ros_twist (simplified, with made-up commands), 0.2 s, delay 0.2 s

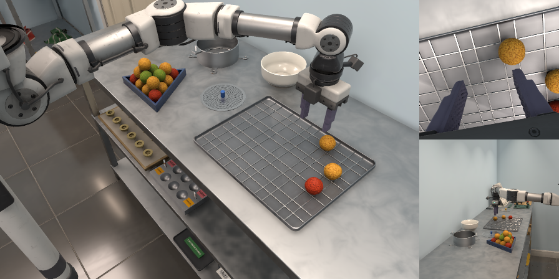R 743 -386 927, 0 1 -100, -15 -99 -1, 57. Base. Camera 116 -661 1495, 50 52 -69, 68 -73 -6

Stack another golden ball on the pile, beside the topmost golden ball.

twist: {linear: {x: 0.006, y: -0.035, z: -0.036}, angular: {x: 0.00, y: 0.00, z: 0.00}}
gripper: {position: 0.057}
cmd_vel: {linear: {x: 0.000, y: 0.000}, angular: {z: 0.00}}
